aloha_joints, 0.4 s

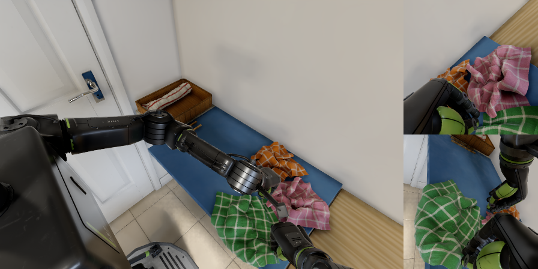R joints 27 75 -40 119 87 -50 -24, 387 -267 70, 0 1 -100, 56 83 1, 0, tips 14 39 125, 19 52 126, 3 54 127, -13 47 122, -28 49 110. L joints 70 -7 -86 77 32 -84 79, 493 -153 67, 1 1 -100, -100 9 0, 0, tips 15 -44 123, 21 -56 126, 4 -53 126, -13 -49 122, -28 -51 110. Torso joints 411. Base. Camera 162 -265 669, 44 54 -72, 75 -66 -4
[1.214, -0.121, -1.498, 1.348, 0.559, -1.472, 1.382, 0.00, 0.015, -0.044, 0.123, 0.021, -0.056, 0.126, 0.004, -0.053, 0.126, -0.013, -0.049, 0.122, -0.028, -0.051, 0.110, 0.474, 1.317, -0.705, 2.073, 1.514, -0.880, -0.412, 0.00, 0.014, 0.039, 0.125, 0.019, 0.052, 0.126, 0.003, 0.054, 0.127, -0.013, 0.047, 0.122, -0.028, 0.049, 0.110, 0.411, 0.000, 0.000, 0.000]

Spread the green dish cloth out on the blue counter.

[1.223, -0.122, -1.502, 1.347, 0.569, -1.471, 1.385, 0.00, 0.016, -0.052, 0.121, 0.020, -0.048, 0.123, 0.004, -0.048, 0.124, -0.012, -0.051, 0.121, -0.027, -0.053, 0.109, 0.475, 1.317, -0.705, 2.075, 1.514, -0.881, -0.409, 0.00, 0.017, 0.065, 0.115, 0.019, 0.038, 0.121, 0.004, 0.045, 0.123, -0.013, 0.047, 0.122, -0.028, 0.050, 0.110, 0.411, 0.000, 0.000, 0.000]
